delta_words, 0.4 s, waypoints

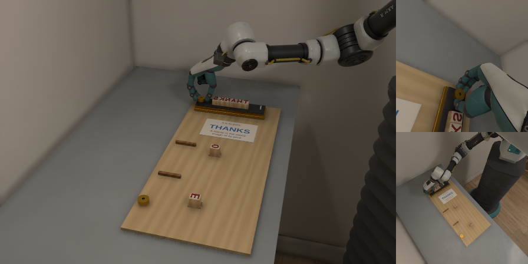R 20 610 1172, 0 100 -1, -90 0 44, 18, tips 14 31 124, 24 64 125, 6 63 125, -9 40 59, -21 40 53. Base. Camera 654, 1 53 85, 100 -1 0

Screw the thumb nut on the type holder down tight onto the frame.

R left 1 cw 53 close 15t503510498i499495498m501496498r499501498l500502498 B500500500
